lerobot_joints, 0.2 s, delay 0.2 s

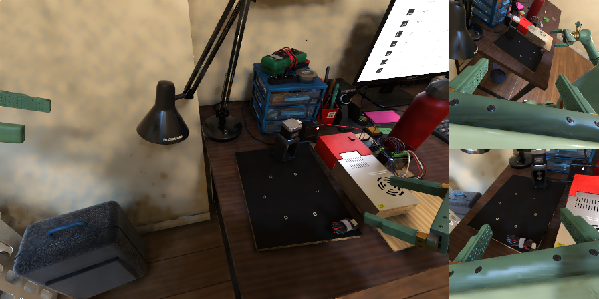R joints -39 28 58 144 -102 63 -57, 351 -369 144, 80 40 -45, 48 -88 6, 110. L joints 62 43 -7 110 -103 108 -47, 490 188 329, 10 -90 -42, -95 -22 24, 110. Torso joints 201. Camera 209 -18 487, 70 -16 -69, -22 -97 0
{"right_j1.pos": -38.6, "right_j2.pos": 28.5, "right_j3.pos": 58.4, "right_j4.pos": 144.1, "right_j5.pos": -101.9, "right_j6.pos": 63.1, "right_j7.pos": -57.0, "right_grip.pos": 100, "left_j1.pos": 62.1, "left_j2.pos": 43.1, "left_j3.pos": -7.5, "left_j4.pos": 110.4, "left_j5.pos": -102.7, "left_j6.pos": 108.2, "left_j7.pos": -47.0, "left_grip.pos": 100, "t1.pos": 201.1}

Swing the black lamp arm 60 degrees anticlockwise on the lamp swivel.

{"right_j1.pos": -38.6, "right_j2.pos": 28.6, "right_j3.pos": 58.3, "right_j4.pos": 144.0, "right_j5.pos": -102.0, "right_j6.pos": 63.0, "right_j7.pos": -57.0, "right_grip.pos": 100, "left_j1.pos": 77.3, "left_j2.pos": 38.5, "left_j3.pos": -26.0, "left_j4.pos": 100.1, "left_j5.pos": -114.5, "left_j6.pos": 107.7, "left_j7.pos": -46.6, "left_grip.pos": 100, "t1.pos": 201.1}
